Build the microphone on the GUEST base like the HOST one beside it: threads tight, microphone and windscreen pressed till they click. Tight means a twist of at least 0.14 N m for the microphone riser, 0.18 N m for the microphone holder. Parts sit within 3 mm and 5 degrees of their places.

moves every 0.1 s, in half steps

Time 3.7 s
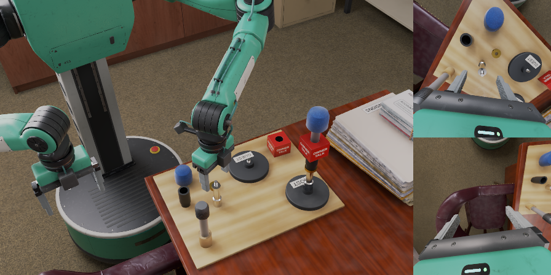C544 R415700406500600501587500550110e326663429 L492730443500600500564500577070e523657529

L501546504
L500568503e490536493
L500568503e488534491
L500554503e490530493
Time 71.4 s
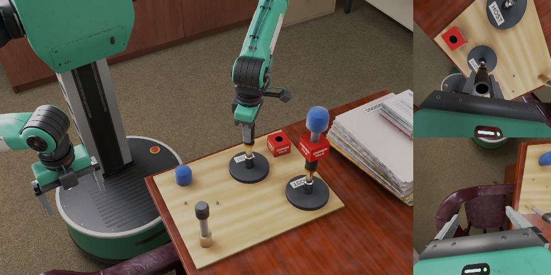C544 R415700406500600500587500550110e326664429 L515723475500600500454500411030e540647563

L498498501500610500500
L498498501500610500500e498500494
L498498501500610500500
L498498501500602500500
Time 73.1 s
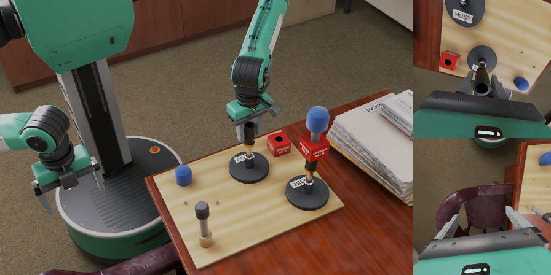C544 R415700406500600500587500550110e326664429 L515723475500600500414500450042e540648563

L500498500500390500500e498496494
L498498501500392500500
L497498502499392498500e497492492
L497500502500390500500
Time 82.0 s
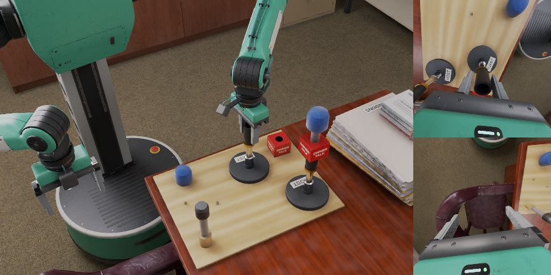C544 R415700406500600500587500550110e326664429 L516723475500600501441499581043e539641561

L498498501499460498500
hold
L497500502500500500500
L500500503
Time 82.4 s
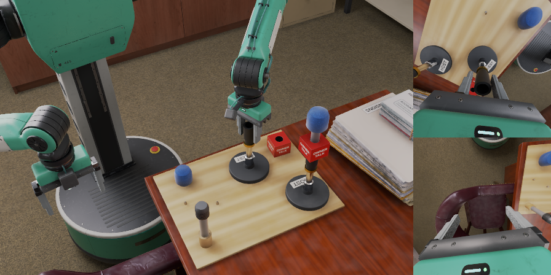C544 R415700406500600500587500550110e326664429 L516723475501600500428500569043e539641561

L500500503500500500476
hold
L498500501500526500500
L500500500501570502500
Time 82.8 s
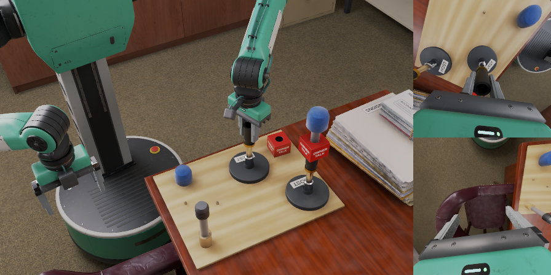C544 R415700406500600500587500550110e326664429 L516723475501600500430500571031e539641561

L500500500501600502500e499508496
L500500500500610500500
L500500500500612500500e499506496
L500500500501610502500
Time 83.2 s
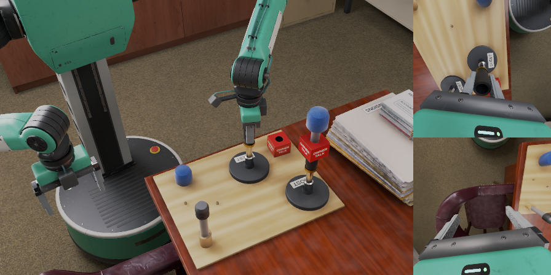C544 R415700406500600500587500550110e326664429 L515723475500600500496500600031e539642562

L500500500501610502500
L500500500501610502500e499504496
L500500500502612499500
L500500500502612499500
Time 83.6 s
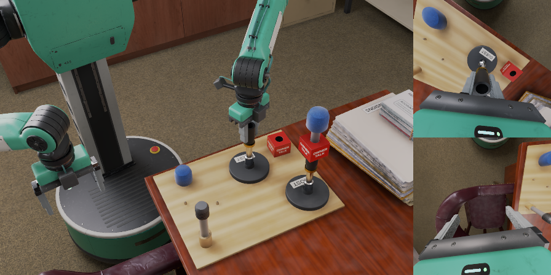C544 R415700406500600500587500550110e326664429 L516723475500600500571500570031e539644562

L498500501503610500500e498508491
L498498501502610499500
L498498501502612499500
L498498501502610499500e497504490
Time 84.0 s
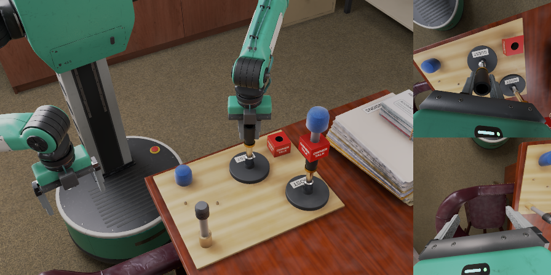C544 R415700406500600500587500550110e326664429 L516723475500600500599500484031e540646563

L498498501502610499500
L498498501502610499500
L498498501502610499500e497502490
L498498501502610499500
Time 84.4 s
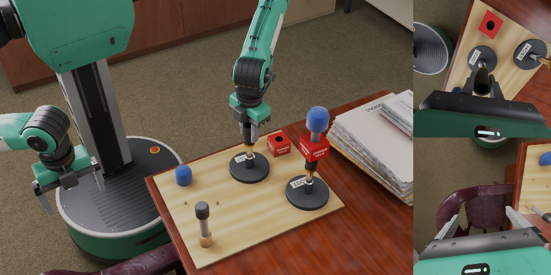C544 R415700406500600500587500550110e326664429 L516723475499600500554500416031e540646563

L498498501502610499500
L498498501502610499500e499506496
L498498501500610500500
L498498501500610500500e498498494
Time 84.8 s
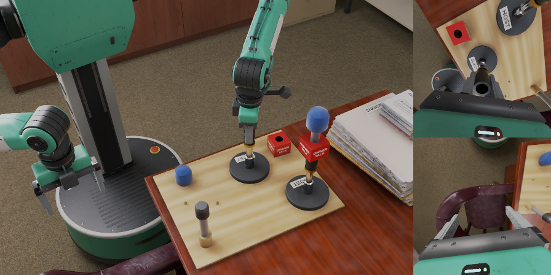C544 R415700406500600500587500550110e326664429 L516723475500600500473500404031e540648563

L498498501500608500500
L498498501500610500500
L498498501500610500500e499506496
L498498501500610500500
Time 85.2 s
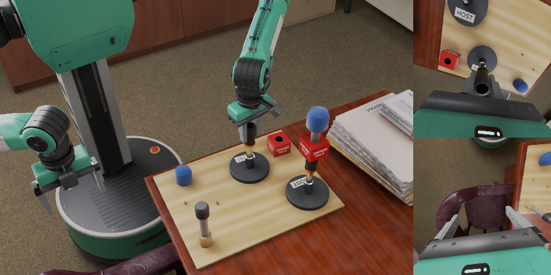C544 R415700406500600500587500550110e326664429 L516723475500600501416500446031e540648563

L498498501500584500500
L498498501500540500500
hold
hold
